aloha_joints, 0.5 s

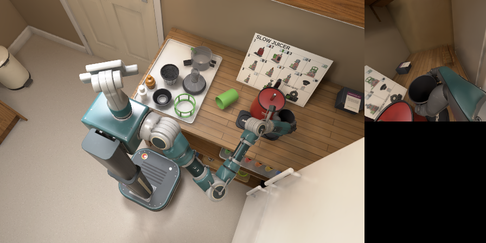R joints -21 47 36 110 11 -61 113, 452 -606 1009, 81 -9 -58, -12 -99 -1, 72, tips 14 5 124, 21 92 125, 5 92 125, -13 91 122, -27 87 110. Torso joints 738. Base. Camera -212 -374 2151, 35 17 -92, 43 -90 0
[-0.363, 0.814, 0.622, 1.914, 0.194, -1.064, 1.969, 0.75, 0.014, 0.005, 0.124, 0.021, 0.092, 0.125, 0.005, 0.092, 0.125, -0.013, 0.091, 0.122, -0.027, 0.087, 0.110, 0.738, 0.000, 0.000, 0.000]

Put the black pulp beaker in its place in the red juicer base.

[-0.340, 0.698, 0.520, 1.790, 0.043, -0.886, 2.012, 0.60, 0.016, 0.036, 0.120, 0.021, 0.075, 0.125, 0.005, 0.083, 0.125, -0.012, 0.085, 0.122, -0.027, 0.089, 0.109, 0.738, 0.000, 0.000, 0.000]
